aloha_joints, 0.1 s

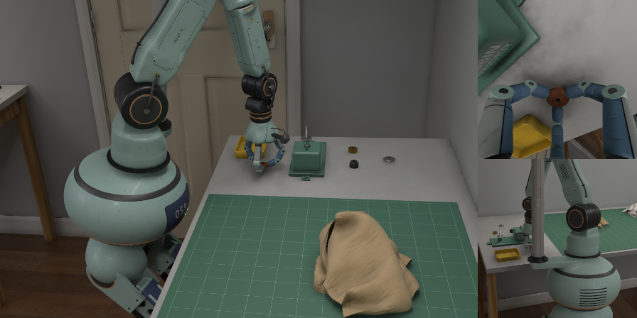R joints -40 20 139 -26 14 -148, 213 207 793, 0 1 -100, -84 -54 0, 28, tips 0 -22 132, 19 11 132, -19 11 131. Torso joints 215. Base. Camera 669 -1220 1549, -31 84 -44, 95 32 -5
[-0.692, 0.348, 2.429, -0.454, 0.248, -2.584, 0.20, 0.000, -0.022, 0.132, 0.019, 0.011, 0.132, -0.019, 0.011, 0.131, 0.215, 0.000, 0.000, 0.000]

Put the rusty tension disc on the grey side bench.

[-0.688, 0.386, 2.426, -0.525, 0.215, -2.516, 0.09, 0.000, -0.018, 0.130, 0.013, 0.007, 0.128, -0.014, 0.008, 0.128, 0.215, 0.000, 0.000, 0.000]
